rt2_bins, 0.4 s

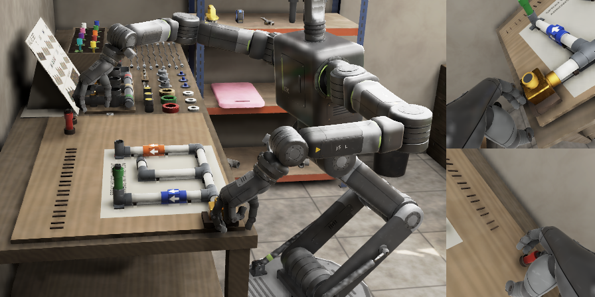R 677 -179 973, 0 1 -100, 98 18 0, 58, tips 15 10 124, 24 83 125, 6 83 125, -10 40 66, -21 39 60. L 490 502 888, 0 0 -100, -98 22 0, 42, tips 15 -18 124, 24 -75 125, 6 -75 125, -10 -40 66, -21 -39 59. Base. Camera 970 1604 1571, -35 -86 -38, -93 36 2

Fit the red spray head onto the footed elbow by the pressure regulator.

0 172 98 126 129 127 76 101 128 128 128 128 128 128 128 128 128 128 128 128 128 128 128 128 128 128 128 128 128 144 128 128 128 128 128 128 128 128 128 128 128 128 128 128 128 128 128 128
